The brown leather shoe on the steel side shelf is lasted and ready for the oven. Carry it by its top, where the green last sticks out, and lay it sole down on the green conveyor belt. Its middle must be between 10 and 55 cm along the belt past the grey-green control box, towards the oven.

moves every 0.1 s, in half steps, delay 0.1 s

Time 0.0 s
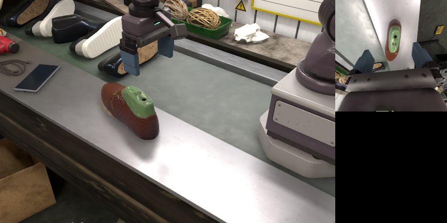C536 R491587416500600500435500424094e550492412

hold
R493504505497504496500
R479510514492510494500
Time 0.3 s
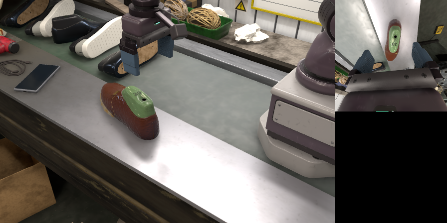C536 R491588416500600500435500424094e550492412

R467516524488516489500
R461522527485518485500
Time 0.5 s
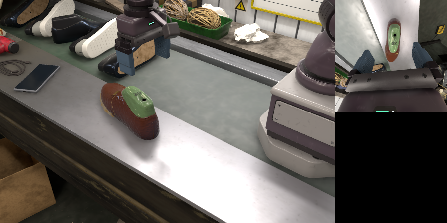C536 R488589418503600496432499427094e547494413

R462528525483520484500
R466534521482520486500
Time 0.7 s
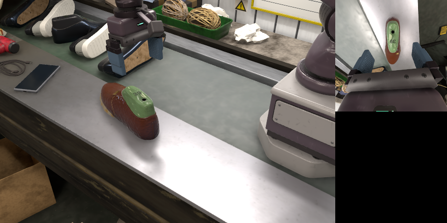C536 R484592421509599490426500432094e541498416

R476538517486518488500
R485536510489514490500
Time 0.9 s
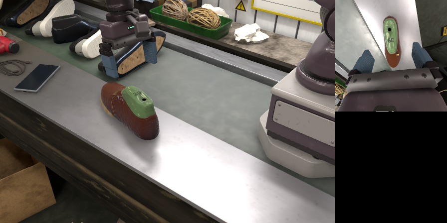C536 R480596424513598482421499438094e535504420

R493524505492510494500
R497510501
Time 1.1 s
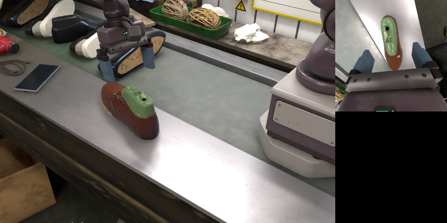C536 R479599425516596478419500442094e532508422

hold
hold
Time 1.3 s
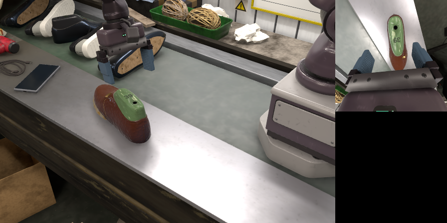C536 R479600424516596477418500443094e531509423

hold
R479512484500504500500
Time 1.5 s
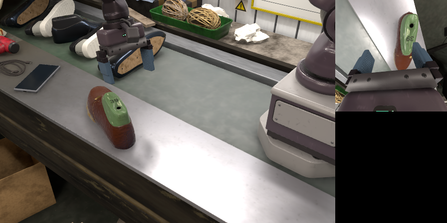C536 R479600424516596477418500443094e531509423

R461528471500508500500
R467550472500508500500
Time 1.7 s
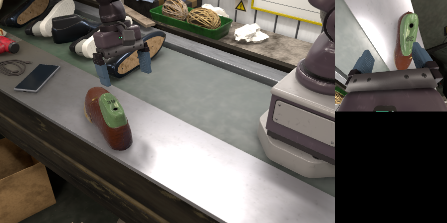C536 R476602422516596476417500445094e529510422

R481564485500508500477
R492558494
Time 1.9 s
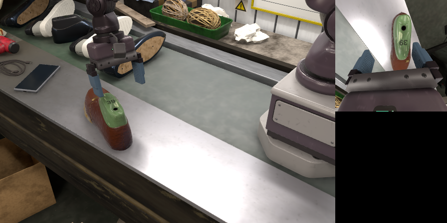C536 R473608420515596476415500447094e526515421

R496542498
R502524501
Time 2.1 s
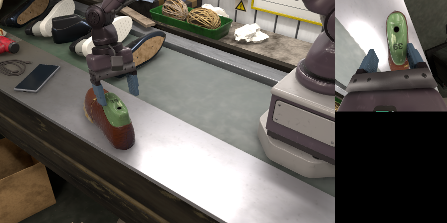C536 R472613419515596476414500448071e523519422

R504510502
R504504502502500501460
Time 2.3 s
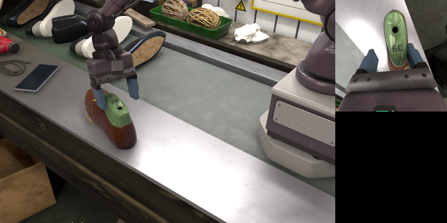C536 R472615419514596476414500448071e522520422

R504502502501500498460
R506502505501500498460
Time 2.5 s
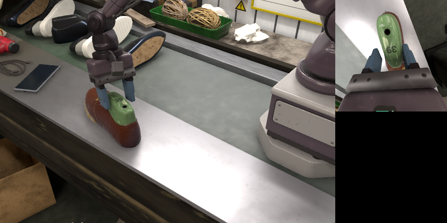C536 R471615419514596476415499448042e522520422

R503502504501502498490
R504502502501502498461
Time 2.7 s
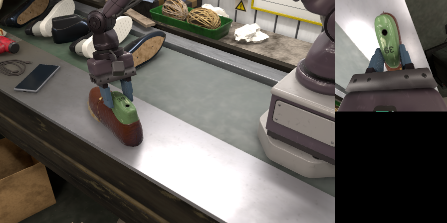C536 R472615419514596476415499448038e522520422

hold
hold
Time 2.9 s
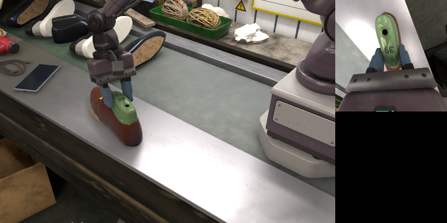C536 R472615419514596476414499448037e522520422

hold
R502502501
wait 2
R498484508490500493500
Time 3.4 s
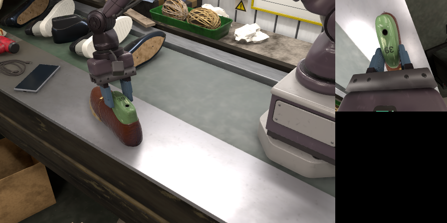C536 R472615419514596476414500448037e522520422

R492466516480500487500
R483446525474500484500
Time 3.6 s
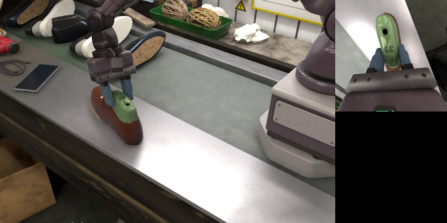C536 R472614420518594471415500448037e522521423

R481434528471500482500
R481434533470500484500
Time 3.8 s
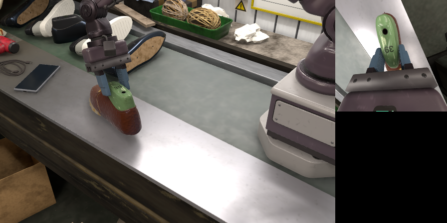C536 R470608423524589461414501448037e521524427

R481438531472500485500
R486438522482500491500
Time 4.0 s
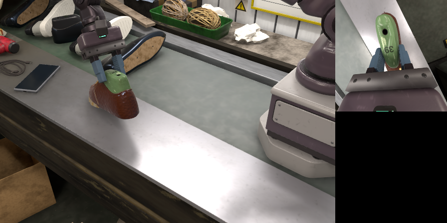C536 R468601426530582451415500448037e520529431

R493440510493500496500
R496460503498500499500
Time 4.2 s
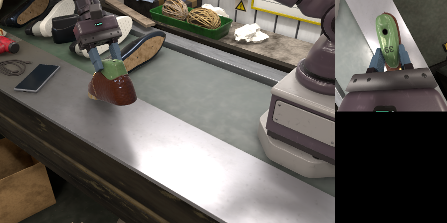C536 R467595428532578447414500448037e519533434

hold
hold
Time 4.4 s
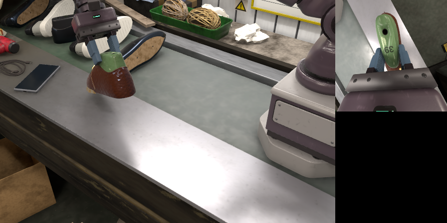C536 R466592428532578447414500448037e520532434

hold
R514496507
R530494516
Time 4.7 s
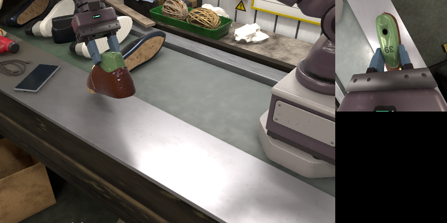C536 R466592428532578447414500448037e520532434

R545492526
R558492531
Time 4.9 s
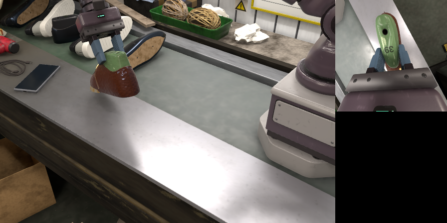C536 R470592430532578447414500448037e522528435

R571492537
R580492542
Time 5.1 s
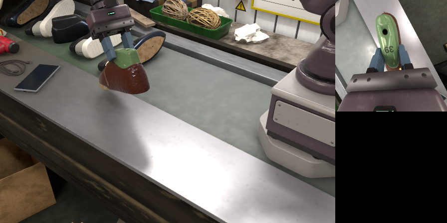C536 R476592433532578447414500448037e525523437

R585492545
R588494544
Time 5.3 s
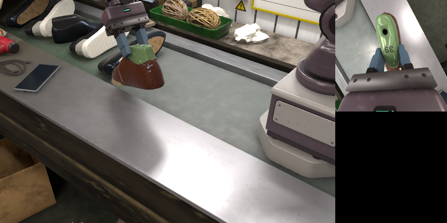C536 R485591437532578447414500448037e530517438

R589494546
R589496546
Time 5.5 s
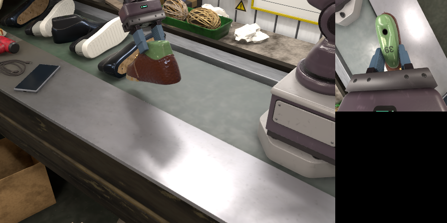C536 R494591442532578447414500448037e535512440

R587498546
R587498546
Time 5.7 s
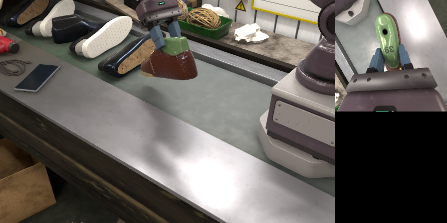C536 R504591447532578447414500448037e540508441

R585502545
R581506543
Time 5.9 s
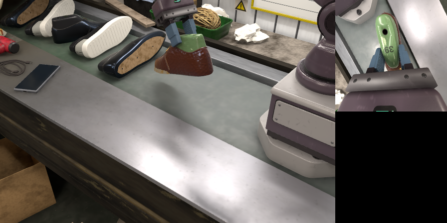C536 R514591452532578447414500448037e544505443

R569516536
R553524528
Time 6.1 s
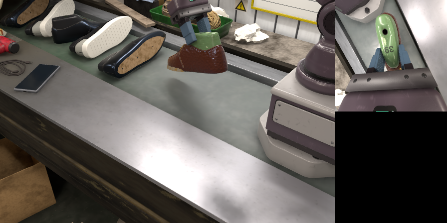C536 R523593457532578447414500448037e548504444

R532532517
R514534507
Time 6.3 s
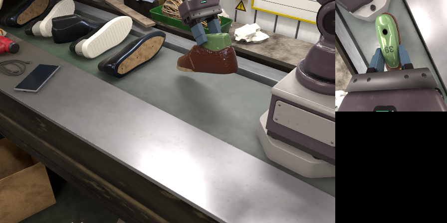C536 R529596460532578447414500448037e549504446

R507534495505500503500
R510534485514500507500
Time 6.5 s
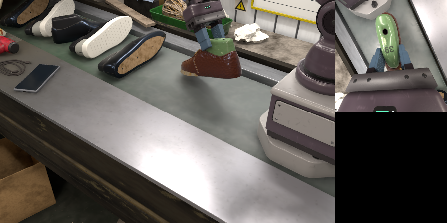C536 R531600460532578447414500448037e549506448

R512538477520500513500
R514542473526500516500
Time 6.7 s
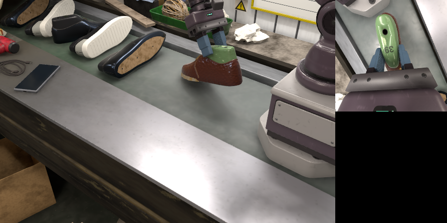C536 R532604459530582451414500448037e549505448

R513542475526500516500
R513540480526500516500
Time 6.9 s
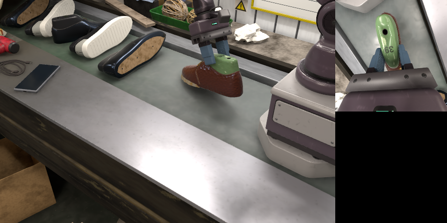C536 R534610456525588459414500448037e549503445

R511536483522500514500
R507528486518500509500
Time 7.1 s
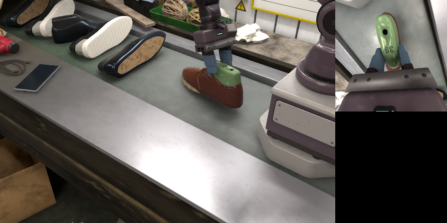C536 R535615453519593468414500448037e550502444

R504514493509500505500
R501502498
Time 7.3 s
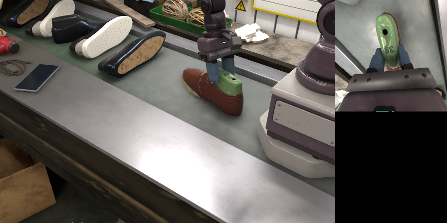C536 R536619452515596475414500448037e549502443

R500500500500500500500
hold
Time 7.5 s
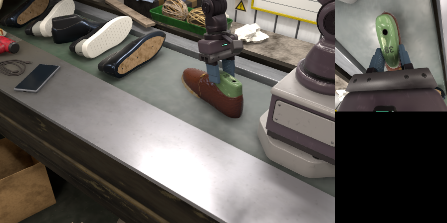C536 R536619452515596476414500448037e549502443

R501504498500500500520
hold
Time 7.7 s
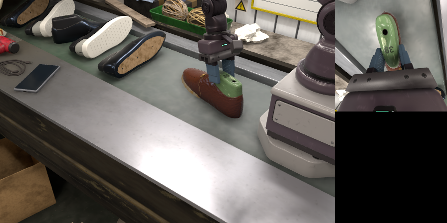C536 R536619451515596476414500448037e549502443

hold
hold
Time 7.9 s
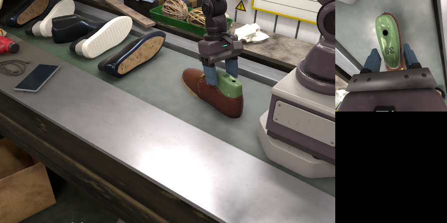C536 R537619451515596476414500448057e549503443

R499494502500500500537
R498468504
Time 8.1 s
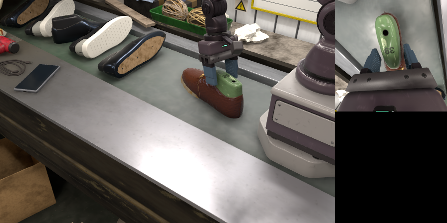C536 R537619451515596476414500448057e549503443

R495438509
R494418511
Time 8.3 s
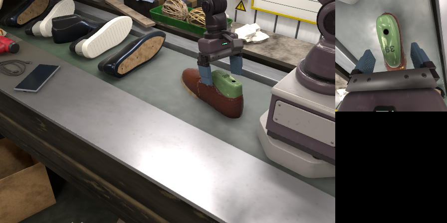C536 R536616452515596476414500448094e550501442

R494410511
R494414511
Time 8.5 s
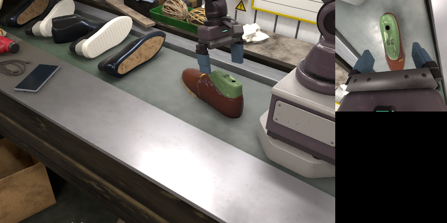C536 R536608453515596476414500448094e555496437

R494426508
R497456505
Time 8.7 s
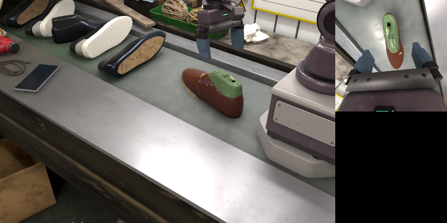C536 R535598454514596476414500448094e560492432

hold
hold
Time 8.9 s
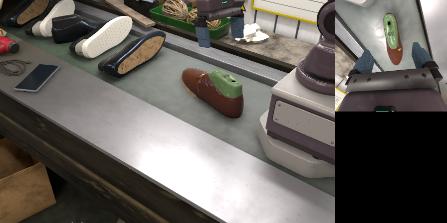C536 R535592454515596476414500448094e563490430

R500500500
hold
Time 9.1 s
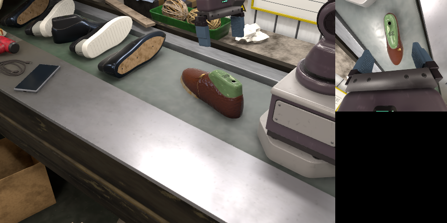C536 R535592455515596476414500448094e563490430

hold
hold
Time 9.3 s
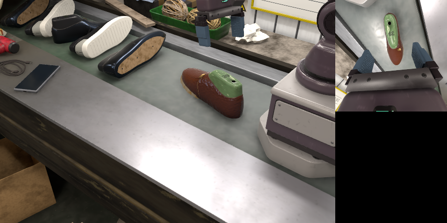C536 R535592455515596476414500448094e563490430

hold
hold
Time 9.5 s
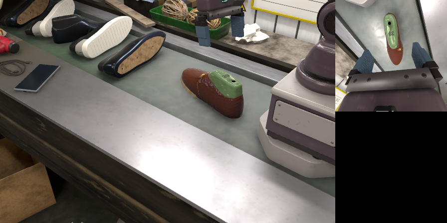C536 R535592455515596476414500448094e563490430

hold
hold
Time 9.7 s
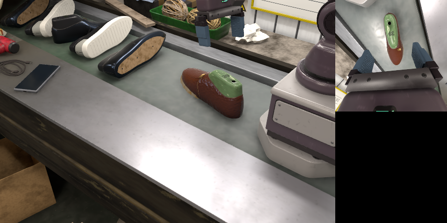C536 R535592455515596476414500448094e563490430

done
